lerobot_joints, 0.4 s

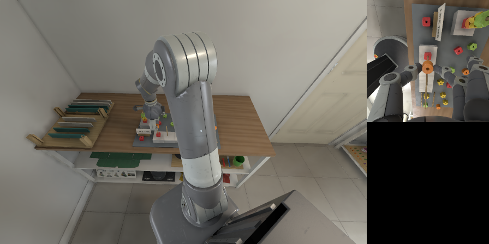R joints 11 18 8 113 -18 57 17, 538 -38 155, 0 0 -100, 82 -57 0, 24, tips 0 -25 175, 30 100 175, 0 22 177, -30 102 174. Torso joints 702. Base. Head -33 49. Camera 5 114 789, 55 -36 -75, -55 -84 0
{"j1.pos": 11.2, "j2.pos": 18.5, "j3.pos": 7.5, "j4.pos": 113.2, "j5.pos": -18.0, "j6.pos": 56.8, "j7.pos": 17.5, "grip.pos": 16, "thumb_x.pos": 0.0, "thumb_y.pos": -25.4, "thumb_z.pos": 175.5, "index_x.pos": 30.3, "index_y.pos": 99.9, "index_z.pos": 174.6, "middle_x.pos": 0.0, "middle_y.pos": 22.0, "middle_z.pos": 177.3, "ring_x.pos": -30.3, "ring_y.pos": 101.7, "ring_z.pos": 174.1, "t1.pos": 702.3, "forward.pos": 0.0, "left.pos": 0.0, "turn_left.pos": 0.0, "pan.pos": -33.1, "tilt.pos": 48.9}

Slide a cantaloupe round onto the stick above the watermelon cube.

{"j1.pos": 11.8, "j2.pos": 24.0, "j3.pos": 8.3, "j4.pos": 115.4, "j5.pos": -17.2, "j6.pos": 47.6, "j7.pos": 21.7, "grip.pos": 6, "thumb_x.pos": 0.0, "thumb_y.pos": -18.9, "thumb_z.pos": 173.3, "index_x.pos": 30.3, "index_y.pos": 99.6, "index_z.pos": 174.8, "middle_x.pos": 0.0, "middle_y.pos": 11.7, "middle_z.pos": 173.8, "ring_x.pos": -30.3, "ring_y.pos": 108.2, "ring_z.pos": 169.5, "t1.pos": 701.9, "forward.pos": 0.0, "left.pos": 0.0, "turn_left.pos": 0.0, "pan.pos": -33.0, "tilt.pos": 48.9}
